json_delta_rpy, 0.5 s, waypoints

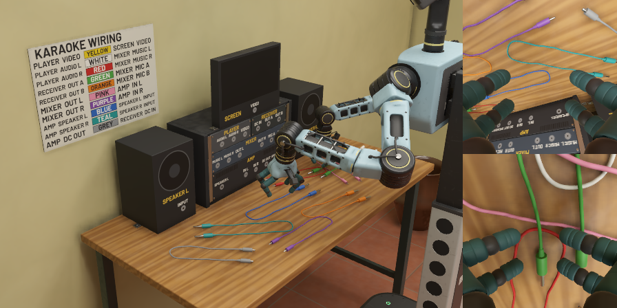R 469 -60 17, 0 0 -100, -98 19 0, 34, tips 19 -25 110, 19 25 110, -19 25 110, -19 -25 110. L 288 488 191, 27 -15 -95, 50 87 0, 57, tips 19 37 119, 19 -37 119, -19 -37 119, -19 36 119. Base. Camera -622 1734 1015, 60 -68 -41, -75 -66 -1

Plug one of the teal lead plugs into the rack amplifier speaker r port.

{"right": {"position": {"x": -0.1, "y": 0.1, "z": -4.9}, "rotation": {"roll": -2.1, "pitch": 0.0, "yaw": 0.0}, "grip": 0.26, "thumb": {"thumb_x": 0.0, "thumb_y": 5.0, "thumb_z": -1.0}, "index": {"index_x": 0.0, "index_y": -4.0, "index_z": -1.0}, "middle": {"middle_x": 0.0, "middle_y": -4.0, "middle_z": -1.0}, "ring": {"ring_x": 0.0, "ring_y": 4.0, "ring_z": -1.0}}, "left": {"position": {"x": 0.0, "y": -0.4, "z": 0.1}, "rotation": {"roll": 0.1, "pitch": 0.1, "yaw": 0.3}, "thumb": {"thumb_x": 0.0, "thumb_y": 0.2, "thumb_z": 0.0}, "index": {"index_x": 0.0, "index_y": -0.1, "index_z": -0.1}, "middle": {"middle_x": 0.0, "middle_y": -0.1, "middle_z": -0.1}, "ring": {"ring_x": 0.0, "ring_y": 0.1, "ring_z": -0.1}}, "base": {"forward": -0.4, "left": -0.2, "turn_left": 0.0}}
